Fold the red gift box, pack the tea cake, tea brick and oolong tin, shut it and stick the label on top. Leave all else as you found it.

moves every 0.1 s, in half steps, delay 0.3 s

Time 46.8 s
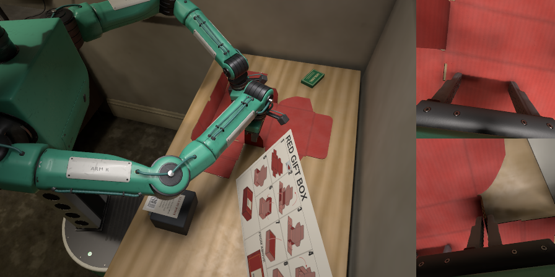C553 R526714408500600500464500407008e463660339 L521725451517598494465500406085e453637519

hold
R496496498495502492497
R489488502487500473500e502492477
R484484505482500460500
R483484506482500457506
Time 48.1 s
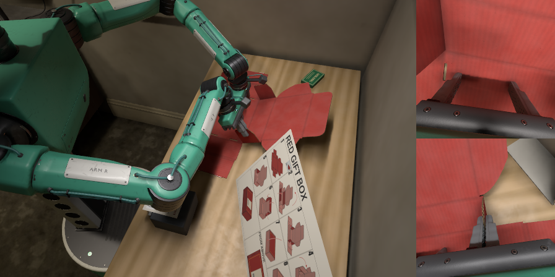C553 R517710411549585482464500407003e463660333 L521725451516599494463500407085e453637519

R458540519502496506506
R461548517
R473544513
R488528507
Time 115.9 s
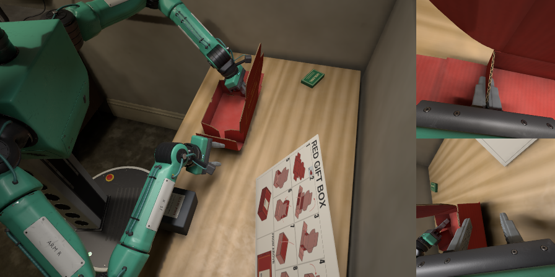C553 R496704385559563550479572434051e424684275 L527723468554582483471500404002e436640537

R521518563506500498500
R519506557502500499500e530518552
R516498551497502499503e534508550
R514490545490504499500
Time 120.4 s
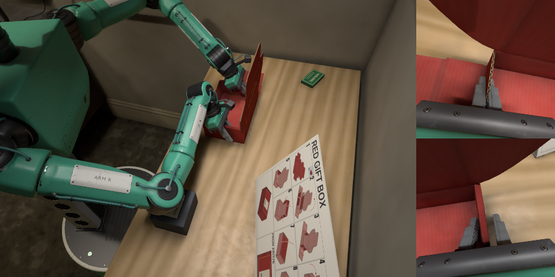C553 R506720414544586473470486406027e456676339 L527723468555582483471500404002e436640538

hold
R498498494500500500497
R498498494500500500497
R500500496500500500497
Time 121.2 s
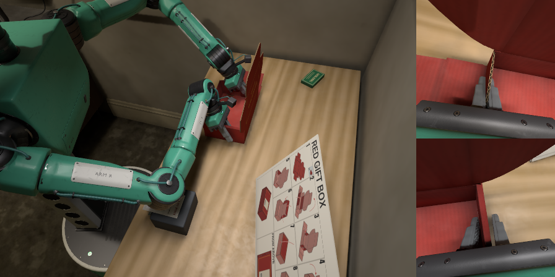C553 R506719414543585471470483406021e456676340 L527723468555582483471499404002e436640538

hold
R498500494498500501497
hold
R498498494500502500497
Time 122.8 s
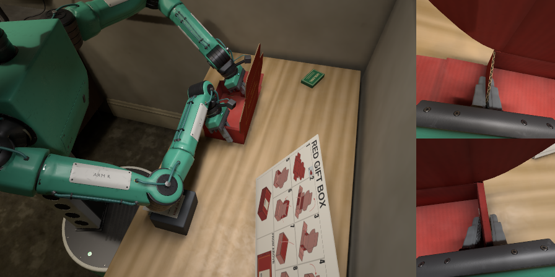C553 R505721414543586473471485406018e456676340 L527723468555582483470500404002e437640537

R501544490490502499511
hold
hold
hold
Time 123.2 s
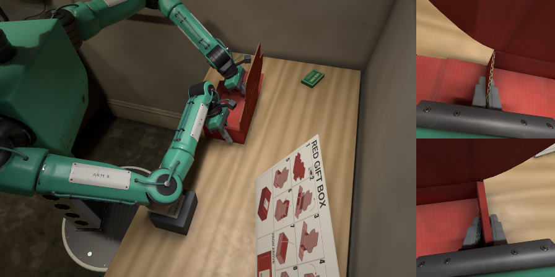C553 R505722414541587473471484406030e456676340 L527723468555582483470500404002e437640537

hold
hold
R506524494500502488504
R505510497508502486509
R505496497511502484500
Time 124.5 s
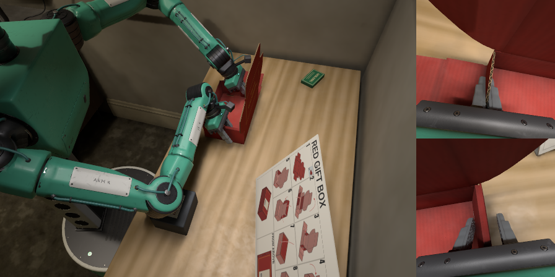C553 R506719414546587482469497405040e455678335 L527723468555582483470500405002e436640538

R500502500
R499504498500502500500
L499514503502498499510
L499508503500498500508
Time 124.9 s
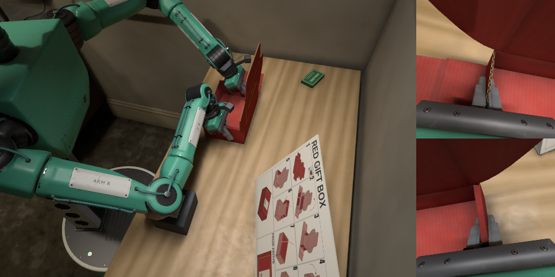C553 R506720415548587485470500405008e454679334 L527723468555582483470500405002e436640538

L499502503500498500517
L500494500
L497482499502500499500
L491436501502500503500
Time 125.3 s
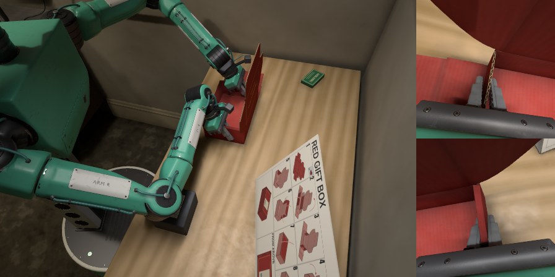C553 R506720415548587485470501405008e454679334 L527723468554582483471500404010e436640538

L481392500504502510500e491442513
L449390494506502517500
L416418487507502522506
L387456482506502525500
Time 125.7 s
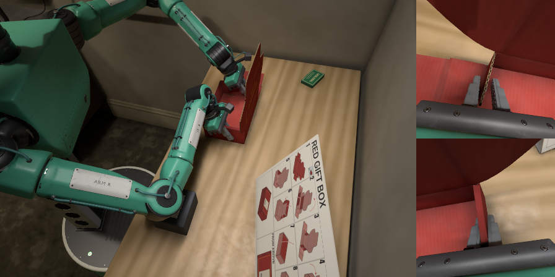C553 R506720415548587485469501405008e454679334 L525711469552584485471500404021e434633540

Re500500504 L368488479507500526503e477482517
L360504477509500525500e483488511
L366514476509500525500e490498506
Re504494502 L412544480506500517500e505512497
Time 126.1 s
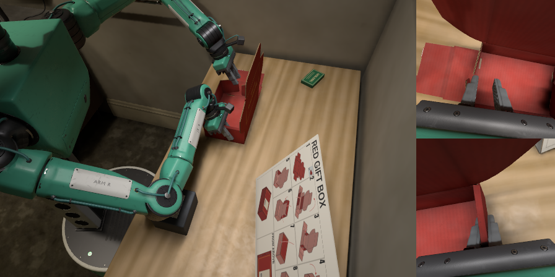C553 R506720415548587485469501405008e454679334 L507700466539591488470500405030e428626544

L463568483504500510500
L502554485
L520526487
L527504487
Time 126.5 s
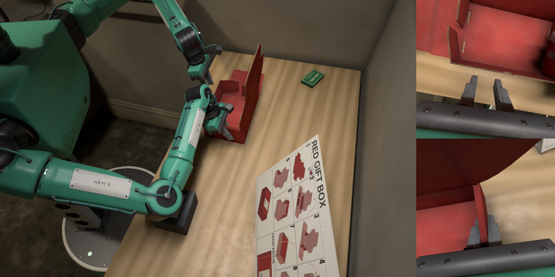C553 R506720415548587485469501405008e455678333 L485706462526596492470501405030e429628544

L526500488
L516498492
L506496498
L483490506499500498500
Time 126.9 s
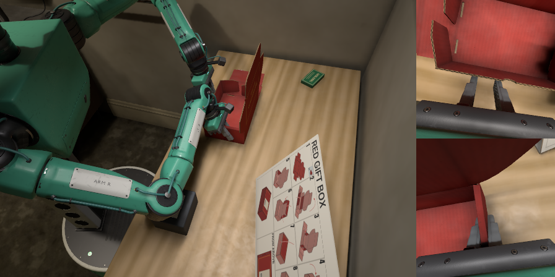C553 R506720415548587485468501405008e455678334 L489712459525597493470501405029e433630541

L465486515
L469490515
hold
hold
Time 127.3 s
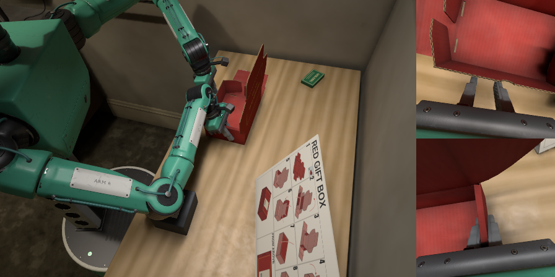C553 R506720415548586485468500405008e455678334 L487711461525597493470500405030e430630543

hold
Re499500503 L502478506507528500516e498482501
L506456513515556498530e493470504
L509448514517566497500e492468505
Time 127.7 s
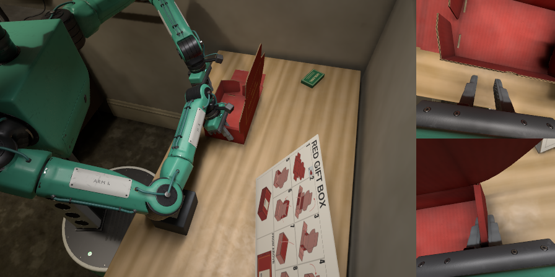C553 R506720415548586485469501405008e455678334 L486710462525597492470500405030e429630544

L511454514518566498518
L518466517518566498500
L523476518518566498514
L531486519518566498500
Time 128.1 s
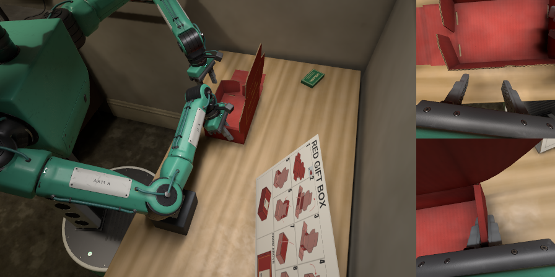C553 R506720415548586485469501405008e455678334 L488702464523597493436510424070e427623545

L539494520517566497514
L542500521517566497500e514492489
L543506520518566498509e519492485
L546530516515556498500e526506481
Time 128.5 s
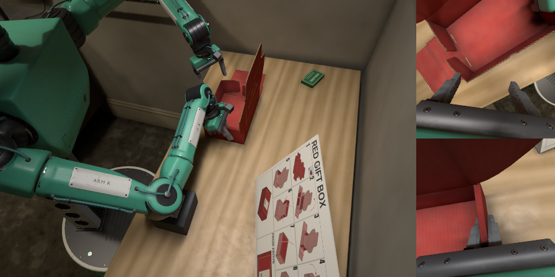C553 R506720415548586485469501405008e455678334 L494698469521598494408518465097e428622544

L544556510511542498500e531520478
L536562501506524498500e535520473
L528552492
L515542493
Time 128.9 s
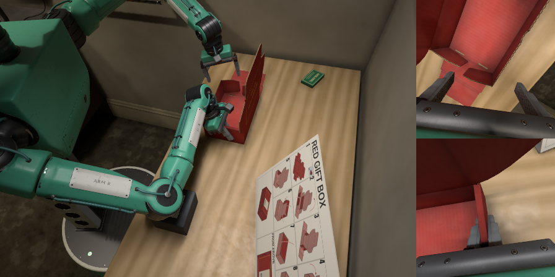C553 R506720415548586485469501405008e455678334 L504703473520598496403521510110e433622541

L502534496
L497524499
R499502498500498500510
R499502498500498500508
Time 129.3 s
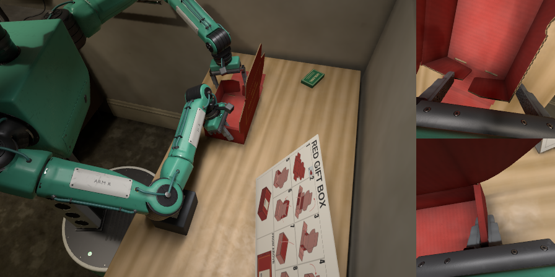C553 R506720415548586485469501405008e455678334 L509713472521598496404522518110e437625538

hold
hold
L496516500503500508493
L500516500
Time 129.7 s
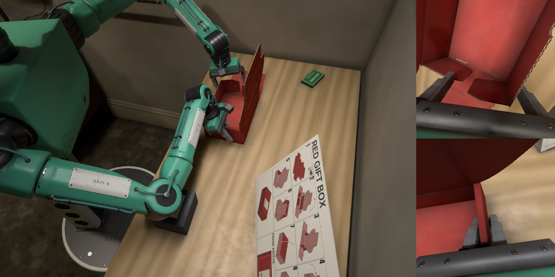C553 R506720415548587485469501405016e455679334 L509713472524597496405525517110e436626538

L502514499502500511486
L502514499
L502514499
L502514499
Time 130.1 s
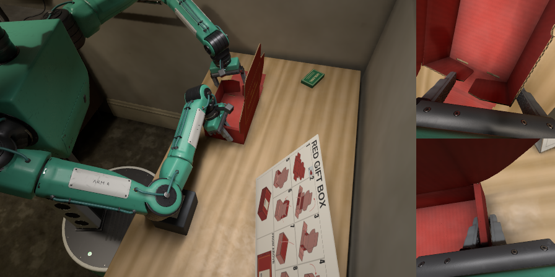C553 R506720415548587485469501405017e455679334 L510713472525597496405525518097e437626538

hold
hold
R498498494490502504504
R498496489481504507509
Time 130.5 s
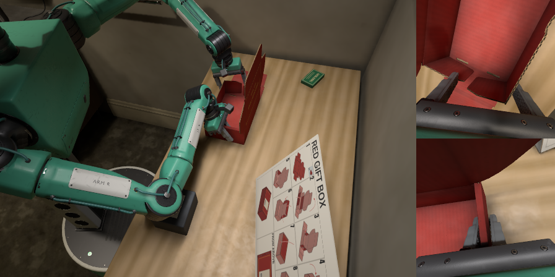C553 R506720415548586485469501405016e455678334 L511713472524597496405524518096e438626537

R498496489477504508500
R498496489478504507500
hold
R498498494497502502500
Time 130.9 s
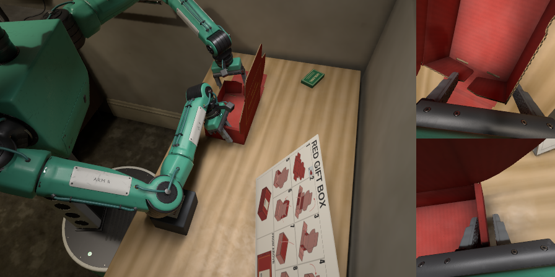C553 R506720414545586477468491406026e456676338 L511713472523597496404524518096e438626537

hold
R500500496500500500497
R499500498500500500497
R498500497498500501497
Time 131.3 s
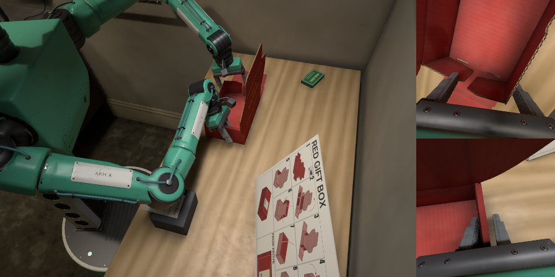C553 R505719413542585469467483407026e456676340 L511713472523597496404524517096e438626537

R498500497498500501497
R500500496500500500500
R500500496500500500497
hold
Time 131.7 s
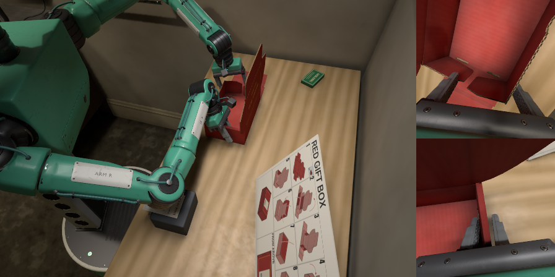C553 R505719413542585469467483407021e456675341 L511713472523597496404524517096e438626537

R498500497500500500497
L494514502
R500500496498500501497
R500506496498502501497
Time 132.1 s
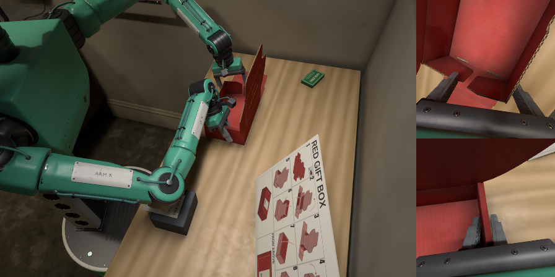C553 R505719413542585470467483407019e456676340 L511713472523597496404524517096e438626537

R500516496498502501497
R500524496
R498528497
R497532495
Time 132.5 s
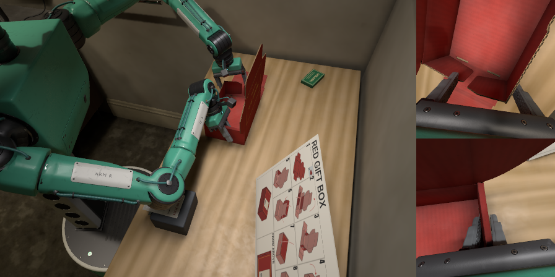C553 R506720413543586471467484407018e456676340 L511713472524597496405524518096e438626537

R498530494
hold
hold
hold
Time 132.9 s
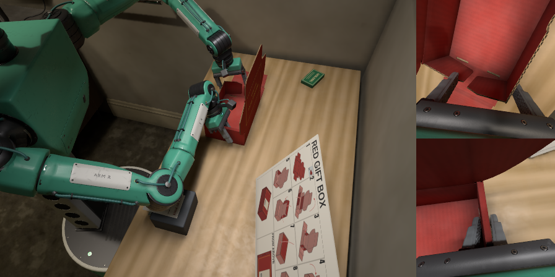C553 R505721413542586472467485407019e456677340 L511713472524597496405524518096e438626537

R500536493492500498500
R500546493490500499500
R500546493
R500544493492500498511
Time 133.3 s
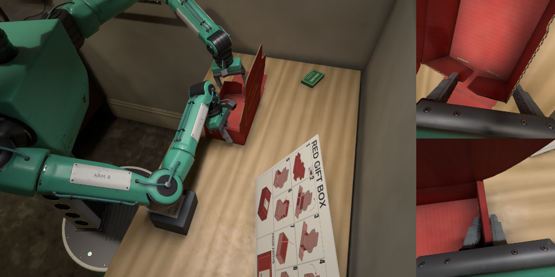C553 R505721413542586472467485407018e456677340 L511713472524597496405524518096e438626537

R500542493491500496500
hold
hold
R503536493492502491500
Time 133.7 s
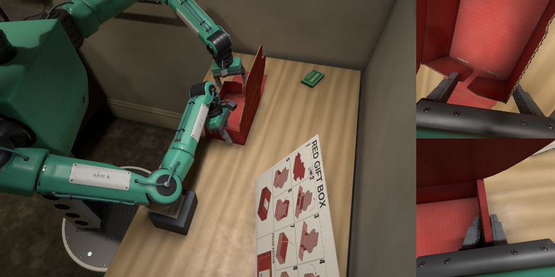C553 R505722413540587472468484407031e455677340 L511713472524597496405524518096e438626537

R505526497500502488500e497504495
R507512500508502483505
R508498502512502481500
R507488503514502484500
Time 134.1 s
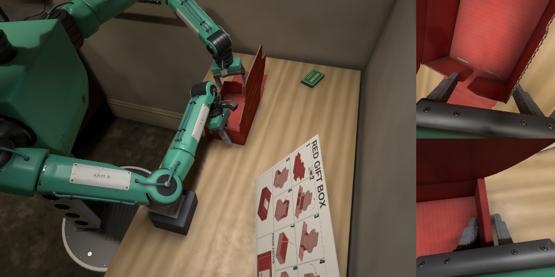C553 R505722413538588472468485406030e455677340 L511713472524597496405524518096e438626537

R504488502510500486500
hold
hold
hold
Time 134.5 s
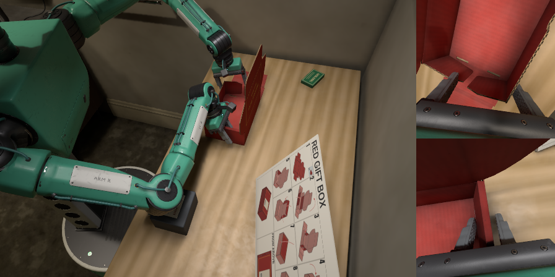C553 R506720415545588482467497406036e455678336 L511713472524597496405524518096e438626537

hold
hold
R496498486483502506497
R495494477470502512500
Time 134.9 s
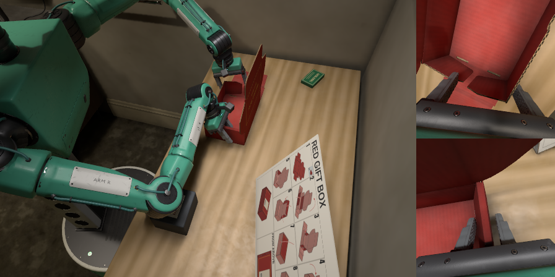C553 R506720415547586482467499406036e455678335 L511713472524597496405524518096e438626537

R497494483478500509497
R499498491492500503497
R500500496498500501497
R499500498500500500497
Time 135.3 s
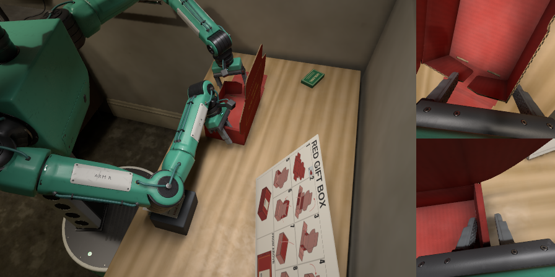C553 R505719412542585469467483407030e456676339 L511713472523597496404524518096e438626537

R499500498500500500497
R498500497500500500497
hold
R498500497500500500497
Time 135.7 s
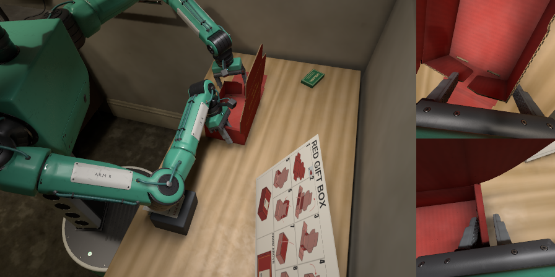C553 R506719412542585469467483407027e456676339 L511713472523597496404524517095e438626537

hold
R498500497498500501497
hold
R498500497500502500497
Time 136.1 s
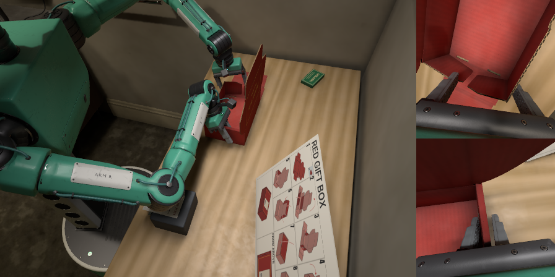C553 R506719412543585470467483407023e456676339 L511713472523597496404524518096e438626537

hold
R498500497500500500497
hold
R498502497498500501497
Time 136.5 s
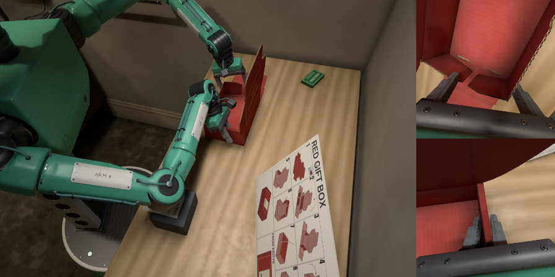C553 R506719412542585470467483407019e456676339 L511713472523597496404524518096e438626537

R500516496497500502497
R500530496496500500497
R500538496494502502500e498506511
R498550494
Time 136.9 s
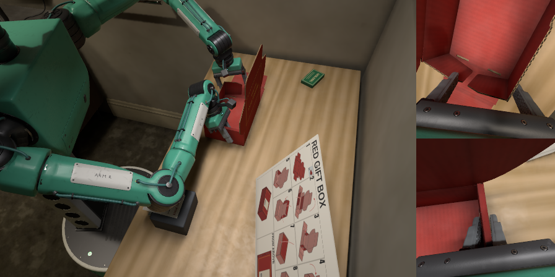C553 R505720412543585470467484407018e456676339 L511713472523597496405524518096e438626537

R498550494
R498546494491502501506
hold
hold
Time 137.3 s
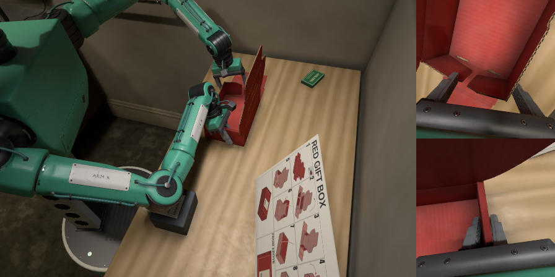C553 R505721412542586472467485407019e456676339 L511713471523597496405524518096e438626536

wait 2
R503544493
R503546493
R503548493
R503550493
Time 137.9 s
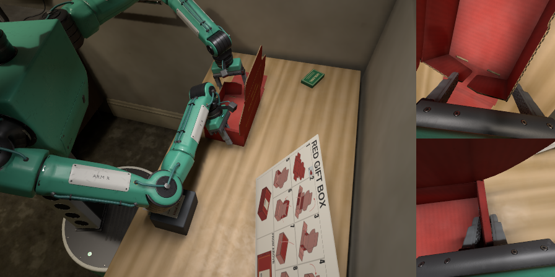C553 R505722412540587472468485407019e456677339 L511713472523597496405524518096e438626536

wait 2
R502522492491502494510
R499500491496502490497
R501492494502502489500
R502494499510502486500 L492512503502498506503
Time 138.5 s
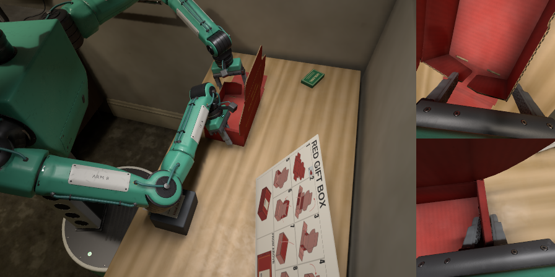C553 R505722412540588473468485406019e456677339 L511713472523597496405524518096e438626537

R504492502515500486500
R503492505514498489500 L491512501
R502494503509500492500
hold
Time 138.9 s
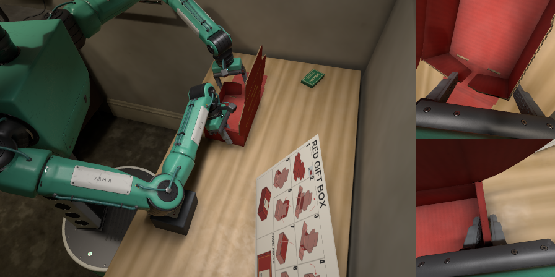C553 R505721412543587478466493406016e455679335 L511714472524597496405524517099e438626537

hold
R499500498502500499493
hold
R500500500
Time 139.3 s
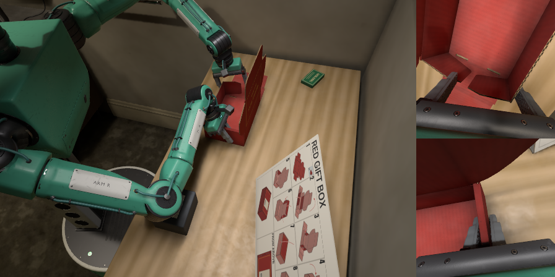C553 R506720413547587483466500406016e454679333 L511714472524597496404524517099e438626537

hold
R500500500499500498495
R500500500499500498495
hold
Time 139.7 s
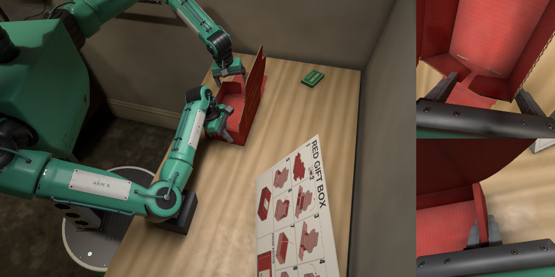C553 R506720413547587483466501406009e454679333 L511714472524597496404524517099e438626537

hold
L490506499502500506505
L487480499503502508500
L484454505503508508497
R497498499498500501500 L485456536502518511500
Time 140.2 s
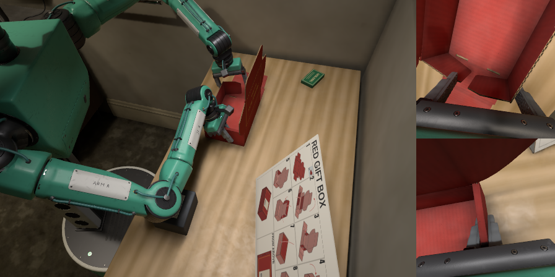C553 R506720413547587484466501406009e454679333 L511714472524597496404524517099e437626537

R496498498 L481486564504524514486e473492522
L485528562504520514500e489506509
L488558534505510516493e510522494
Re501496502 L486562500506504517500e533522474
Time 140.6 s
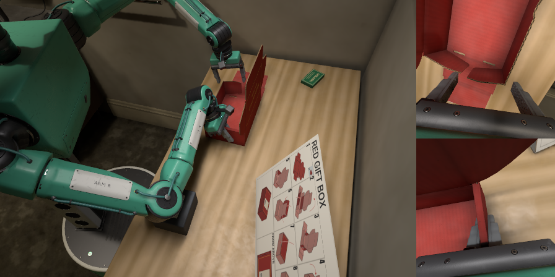C553 R506720413547587483466500406009e454679333 L508707480516599496406516529087e433623541

L482546468506500517500
L480518446506500513500
L476494432504500507490
L467482433
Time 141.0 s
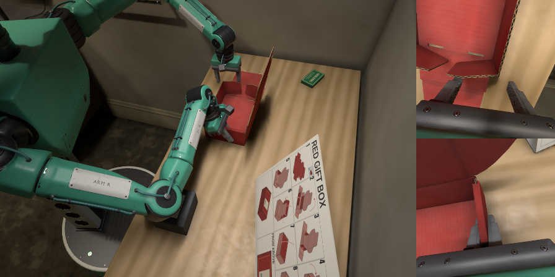C553 R506720413547587484466501406009e454679333 L505719481503600499406503534080e437627537

Re502500506 L463478441500500500475e515488486
L470480460
L480486480500500500462
L490492492
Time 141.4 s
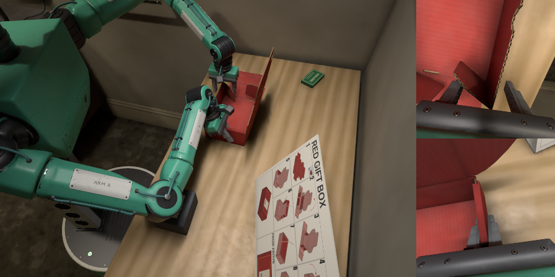C553 R506720413547587483466501406009e454679333 L499717468500600501406500534049e442626533

hold
hold
L500490500500500500523
L516454506500496500500
